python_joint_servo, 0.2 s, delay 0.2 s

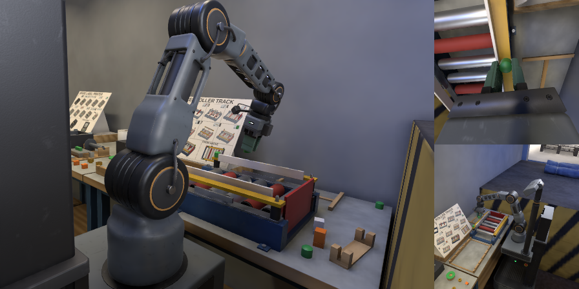R joints 1 16 97 16 69 -101, 504 43 159, -1 26 -96, 100 7 1, 21. Torso joints 434. Base. Camera -223 -362 299, 79 59 -17, 60 -80 6
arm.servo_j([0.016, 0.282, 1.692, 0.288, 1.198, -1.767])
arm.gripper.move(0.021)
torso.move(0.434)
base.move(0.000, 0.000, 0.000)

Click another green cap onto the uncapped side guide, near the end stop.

arm.servo_j([0.229, -0.067, 2.095, 0.294, 1.085, -1.518])
arm.gripper.move(0.000)
